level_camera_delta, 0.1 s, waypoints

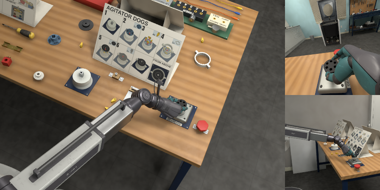R 270 1284 721, 51 67 54, 74 -2 -67, 22, tips 14 19 121, 16 79 123, 7 33 70, -8 29 64, -17 31 56. Camera 1377, 6 86 51, 100 -7 0

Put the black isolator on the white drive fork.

R500508500500501502485t502514497i501486499m500499500r500500499l501500501
